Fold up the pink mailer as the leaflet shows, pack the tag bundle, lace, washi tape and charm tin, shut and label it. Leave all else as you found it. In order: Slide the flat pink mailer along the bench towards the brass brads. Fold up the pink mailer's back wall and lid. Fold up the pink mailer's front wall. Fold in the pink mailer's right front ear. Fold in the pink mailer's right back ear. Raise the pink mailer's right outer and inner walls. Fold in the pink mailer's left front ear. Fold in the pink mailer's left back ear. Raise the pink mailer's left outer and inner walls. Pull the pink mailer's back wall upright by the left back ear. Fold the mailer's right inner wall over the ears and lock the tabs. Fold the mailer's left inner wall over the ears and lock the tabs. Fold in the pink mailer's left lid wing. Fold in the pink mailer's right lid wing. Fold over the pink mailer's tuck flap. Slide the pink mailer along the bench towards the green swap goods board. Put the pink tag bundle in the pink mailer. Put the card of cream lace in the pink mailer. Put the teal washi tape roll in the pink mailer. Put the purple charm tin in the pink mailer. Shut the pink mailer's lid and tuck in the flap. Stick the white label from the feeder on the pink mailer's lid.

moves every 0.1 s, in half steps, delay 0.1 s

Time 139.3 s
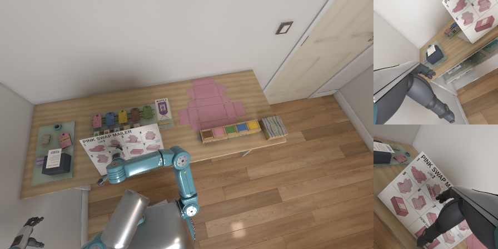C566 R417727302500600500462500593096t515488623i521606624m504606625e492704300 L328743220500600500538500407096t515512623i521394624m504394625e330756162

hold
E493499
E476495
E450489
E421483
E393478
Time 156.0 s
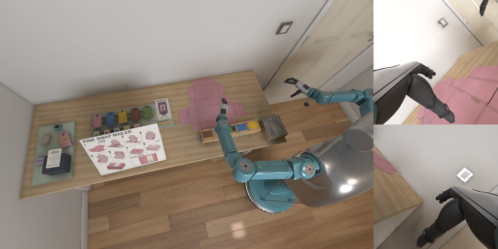C566 R690752436474587543455450574096t515488623i521606624m504606625e787723397 L566758397509585552484553416096t515512623i521394624m504394625e570712285

hold
L498498499
L493494496501500503500
L486490492
L481486489501500505500
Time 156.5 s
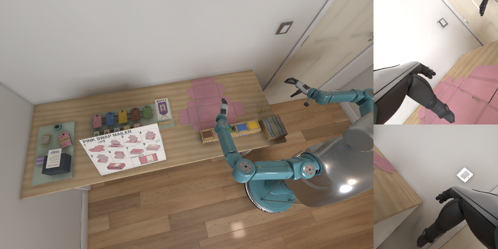C566 R690752436474587543455450574096t515488623i521606624m504606625e787723397 L565758396508585552484553417096t515512623i521394624m504394625e570712285

L477482484503500506500
L471478481503500506500
L467476477502500508500
L465476473503500511500
L462476469503500511500
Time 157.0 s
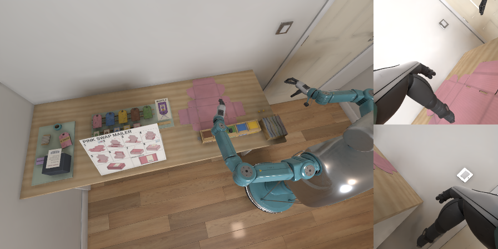C566 R690752436474587543455450574096t515488623i521606624m504606625e787723397 L558752392503584554480553418096t515512623i521394624m504394625e571712280

L462478466502500508500
L463480465502498508500
L463484465500498507500
L465490464500500507500
L469496466500500507500e505516482
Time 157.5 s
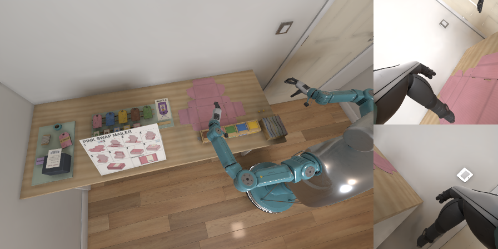C566 R690752436474587543455450574096t515488623i521606624m504606625e787723397 L548747383496583555477553419096t515512623i521394624m504394625e572715273

L473502471499500506500e506518485
Re500502500 L477506475497502505500e504544493
L485510482496504502500e504552500
L493516489496506502500e504560509
L498524499495508501500e504566521
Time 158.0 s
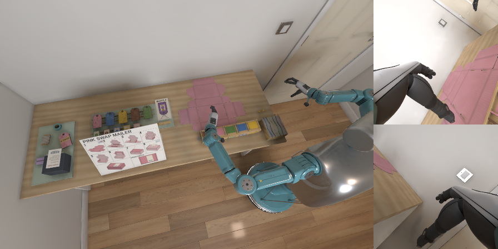C566 R690752436474587543455450574096t515488623i521606624m504606625e787723397 L542748375493584554474551418096t515512623i521394624m504394625e573721270

L503522511494510503500e501552531
L507516516494510503500e502540533
L511512520494508503500e501532535
L516508528494510503500e501530542
L520506534494510503500e499522546
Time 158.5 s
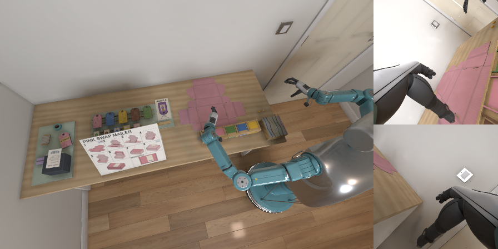C566 R690752436474587543455450574096t515488623i521606624m504606625e787723397 L543753379495587550466546418096t515512623i521394624m504394625e573734277

L520500537493510505500e500516548
L522494538492510507500e499510550
L522490538492512507500
L522488538493510508500
L520484537493508508500
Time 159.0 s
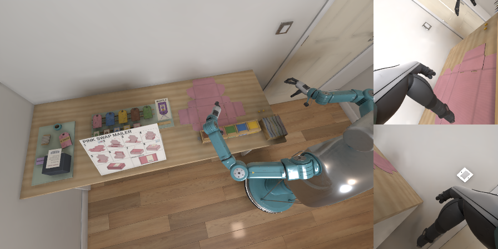C566 R690752436474587543455450574096t515488623i521606624m504606625e787723397 L549752388495590544456538419096t515512623i521394624m504394625e573738290

L521482533493508508500
L517480531495508509500
L515480527495506509500
L513482521495504509500
L511484518496504507500
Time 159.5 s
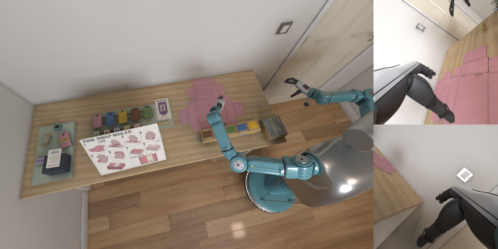C566 R690752436474587543455450574096t515488623i521606624m504606625e787723397 L553748396491592539448529420096t515512623i521394624m504394625e574736301

L506486513497502505500
L505490507498502503500
L504494505
hold
hold
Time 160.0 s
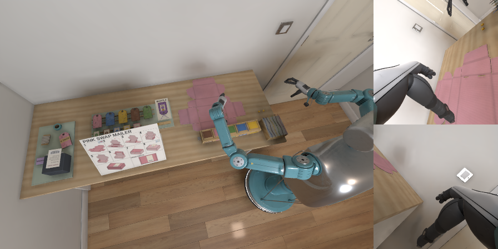C566 R690752436474587543455450574096t515488623i521606624m504606625e787723397 L555745399488592538445526420096t515512623i521394624m504394625e574734305

L498504499
L491522499497504505500
L481542501496508511500
L472562500493514517500
L468576500493516521500
